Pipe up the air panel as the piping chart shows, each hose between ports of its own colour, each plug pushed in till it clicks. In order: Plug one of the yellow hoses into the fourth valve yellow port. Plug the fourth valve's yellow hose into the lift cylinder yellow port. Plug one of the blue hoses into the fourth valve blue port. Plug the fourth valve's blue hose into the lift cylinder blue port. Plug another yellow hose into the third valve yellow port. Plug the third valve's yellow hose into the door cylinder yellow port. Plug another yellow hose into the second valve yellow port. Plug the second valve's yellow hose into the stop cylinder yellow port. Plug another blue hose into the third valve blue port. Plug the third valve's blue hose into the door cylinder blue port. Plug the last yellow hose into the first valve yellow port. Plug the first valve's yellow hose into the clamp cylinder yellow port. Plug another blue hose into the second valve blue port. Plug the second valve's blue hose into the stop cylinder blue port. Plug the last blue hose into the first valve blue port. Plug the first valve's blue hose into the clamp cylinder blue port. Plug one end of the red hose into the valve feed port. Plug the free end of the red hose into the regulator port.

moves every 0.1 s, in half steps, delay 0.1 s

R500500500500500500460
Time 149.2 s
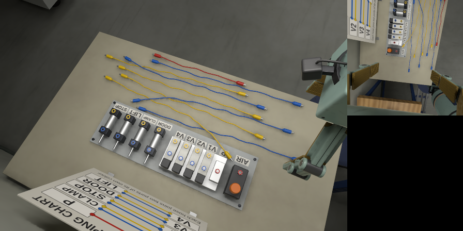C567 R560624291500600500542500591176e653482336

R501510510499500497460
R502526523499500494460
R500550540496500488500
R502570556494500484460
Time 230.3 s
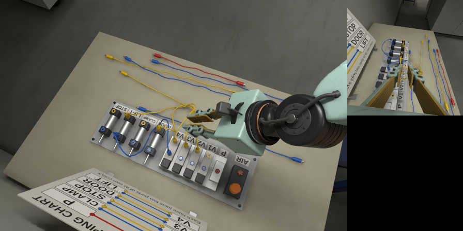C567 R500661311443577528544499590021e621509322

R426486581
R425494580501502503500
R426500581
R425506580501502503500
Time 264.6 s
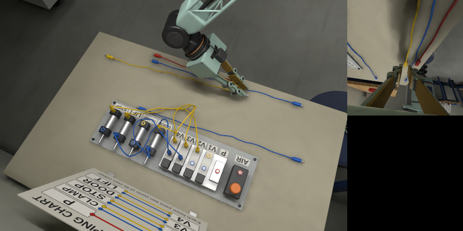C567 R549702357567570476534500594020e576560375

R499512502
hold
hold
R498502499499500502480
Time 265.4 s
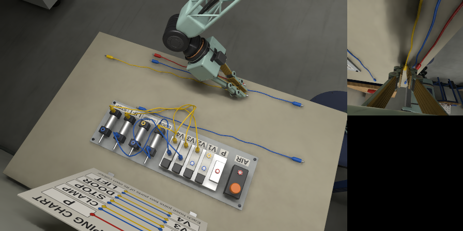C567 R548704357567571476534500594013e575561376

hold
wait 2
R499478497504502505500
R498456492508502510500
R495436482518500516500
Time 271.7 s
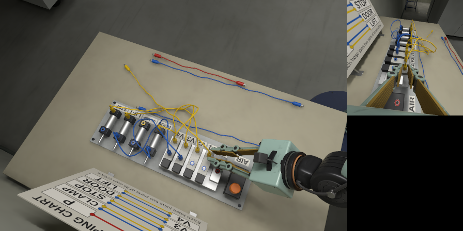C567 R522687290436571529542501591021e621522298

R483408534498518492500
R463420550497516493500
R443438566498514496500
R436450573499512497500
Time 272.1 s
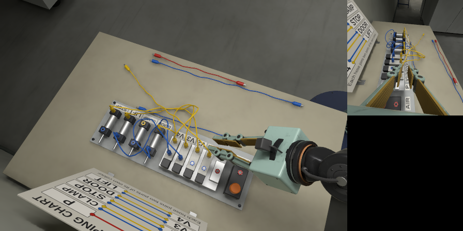C567 R519668296442574534551501586021e627511306

R432462575498512499500
R431470577498510499500
R428478578500508500500
R426486581501508503500
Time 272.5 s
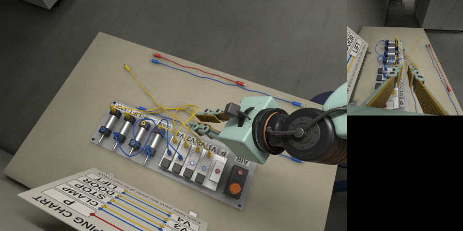C567 R504659314448577538559500581021e620510320

R426492581501508503500
R428496582501508503500
R426500581501506503500
R426506581501506503506
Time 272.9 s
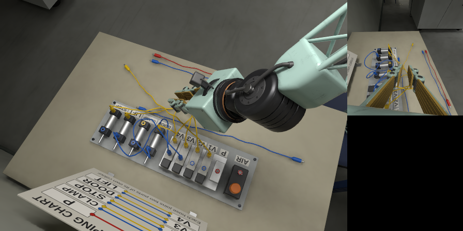C567 R488657331451577541564500577021e611515330

R427512579501506503500
R427514579501506503500
R427518579501506503500
R427522579501506503500
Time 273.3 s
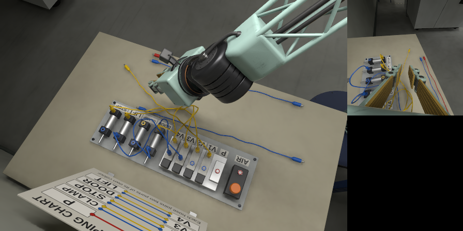C567 R472660348454578543568500573027e601524339

R428528578500506504500
R430534576498504503500
R431538574499504502500
R432544575501506503500
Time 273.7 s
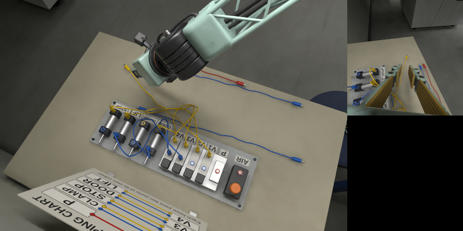C567 R457666365458579543572500570027e589537347

R434552572500506504500
R437558569498506503500
R440564564499506502500
R446576558499504502500
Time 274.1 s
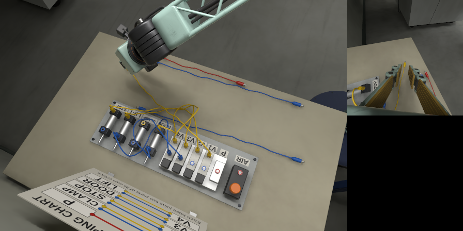C567 R445675378461581544575500566027e581551354

R456586546499504502500
R469586533501504503500
R482570517501502503500
R492546509502502504500
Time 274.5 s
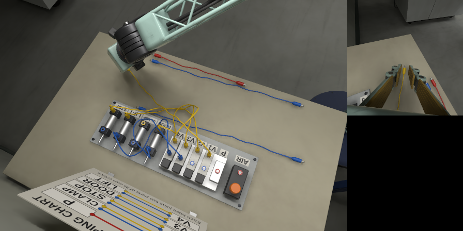C567 R436692388465583544578500562027e572572359

R496518502502500504500
hold
hold
hold
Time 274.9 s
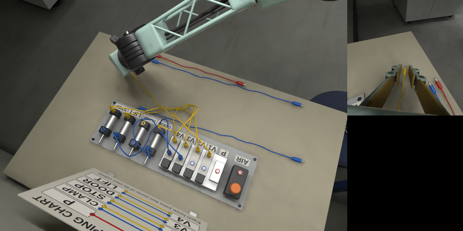C567 R435699389465582545579500562027e570577359

R500514500500498500493
R502526501
R502528501500498500500
R500518500
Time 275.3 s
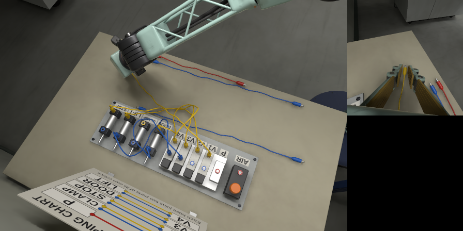C567 R435701389464582545578500562020e570578360

R498508499
R498506499
R500502500
R500500500500500500480
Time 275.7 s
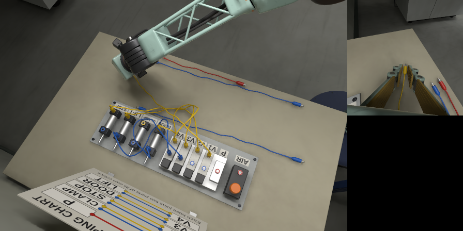C567 R435704389464582545578500563020e569580360

hold
hold
hold
hold
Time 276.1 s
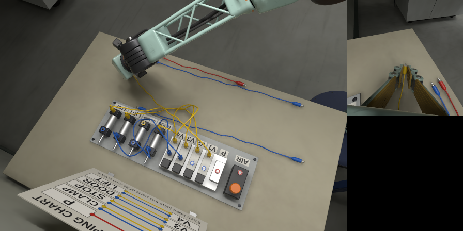C567 R435704389464582545578500563013e569580360

hold
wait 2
R501478498497500501500
R503452495494502498500
R508418484485506497500
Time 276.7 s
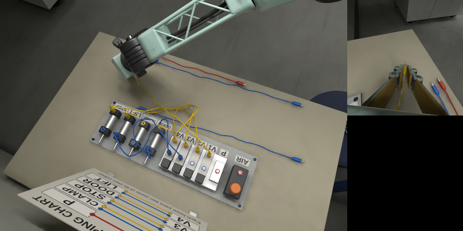C567 R435699389463582544578501563012e571576360

R510406470477512495500
R514404459469514492500
R518414447466514490500
R522426440463514491500
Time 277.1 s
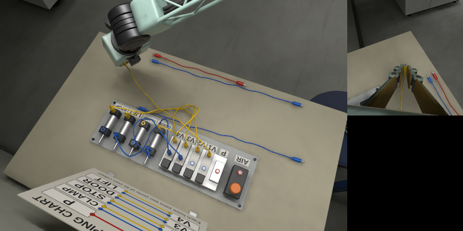C567 R437682382468589533583509555012e574566361

R525434433462512489500
R525442428460512488500
R526450424458510487500
R529456421459510486500
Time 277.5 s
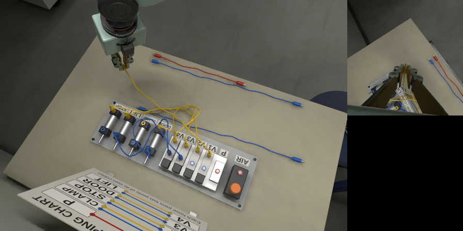C567 R443667366477597509589517542012e577557364

R530464420459508486500
R530474417459510486500
R530480417459510486500
R528488423459510486500
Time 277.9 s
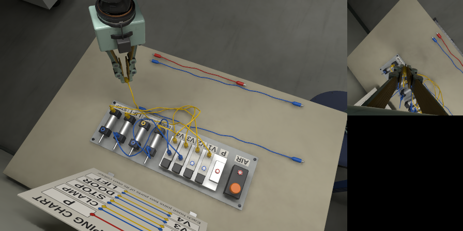C567 R450661348485598485594519530012e578555366

R526498431459510486500
R523506439457510486500
R520514446457510486500
R517522459458510487500
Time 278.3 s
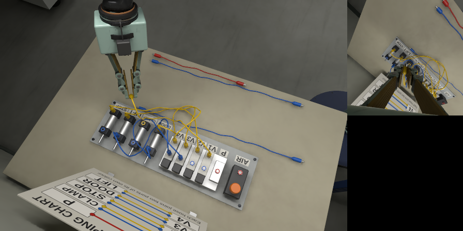C567 R454661336491593464597517519012e577556368

R512530470458510487500
R510536478458510487500
R506540483460512488500
R505546489460512488500
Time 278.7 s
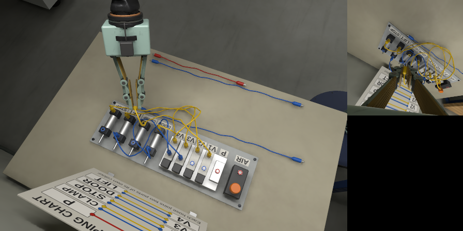C567 R457667330495581442599512507012e575563375

R504554493460512488500
R503568499462512489500
R503576499464510489500
R500566500474508493500
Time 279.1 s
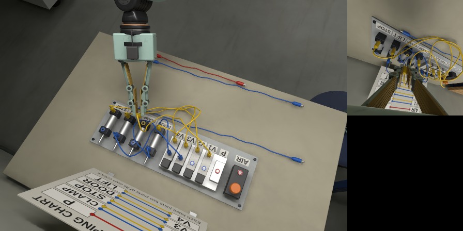C567 R458681329495563422600502495012e569581385

R499546502486504496500
R502522501496502500500
R500508500
hold
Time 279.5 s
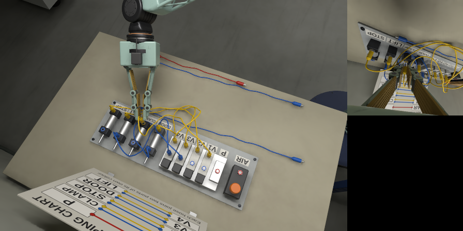C567 R457688329495557418600500493012e568588388

hold
R500504500
R501510498
R501512498
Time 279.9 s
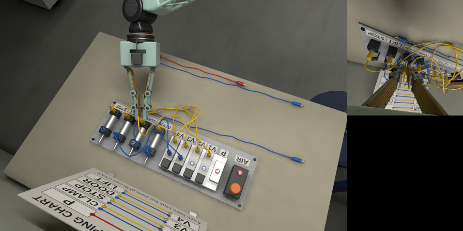C567 R457688329494558418600500493012e568588387

R500512500
R499514502
R500518500
R500522500
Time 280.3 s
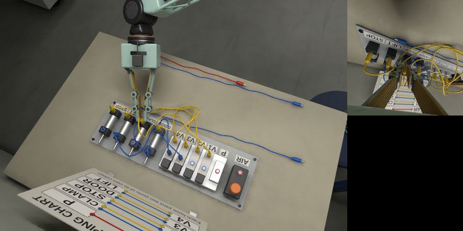C567 R458690329495557418600500493012e567589387

R500526500
R500526500
R500530500
hold
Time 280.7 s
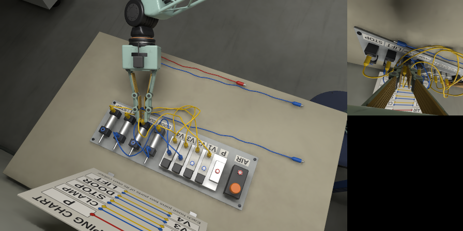C567 R458693329494556417600500493013e567592388

hold
R499510497
R499502497506500499510
R499500497504500500508
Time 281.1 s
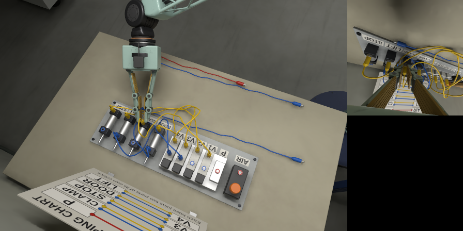C567 R458693329495557418600500493013e567592388

R501500498503500499500
hold
hold
R500500500
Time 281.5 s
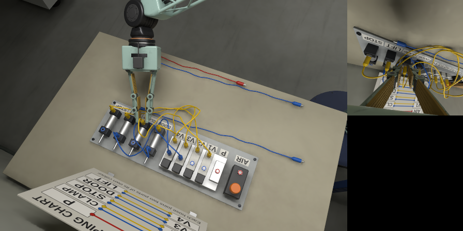C567 R458693329495558418600500493021e567591387

hold
hold
R502482516499496502500
R504462531500490504500
R512436536503480509500
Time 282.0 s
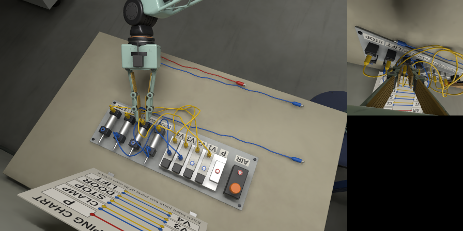C567 R458690330496557418600501495021e567591388

R526422526507470514500
R545414512510464514500
R560416499511464512500
R576424485510466507500
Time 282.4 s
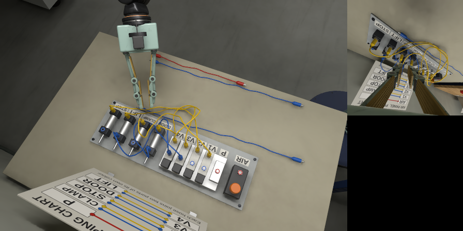C567 R465674336506562422598511516021e569583390

R589432477509468504500
R598446470508470498500
R603456466508472495500
R604468465506472494500
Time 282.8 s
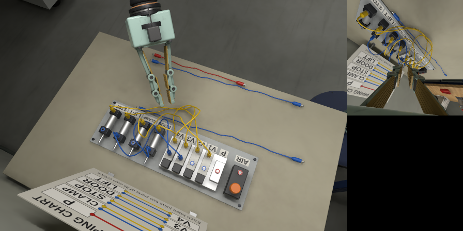C567 R484661331518567427593513535021e576561384

R607472464506474494500
R608482462506474494500
R610486459504476493500
R609494461504476493500
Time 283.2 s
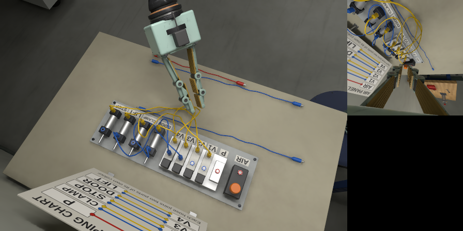C567 R506657323529569433586512550021e584543377

R609498461504476493506
R607504460506476494500
R608510458506476494500
R607514460503476495500
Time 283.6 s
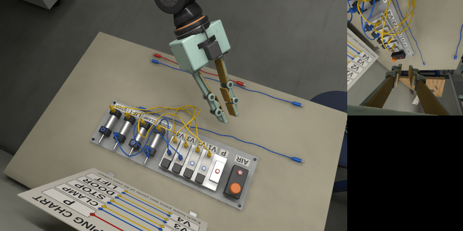C567 R532657313541570441577508563027e593529367

R606522461503476495500
R606526461505476496500
R607532460505474496500
R601538461505474496500
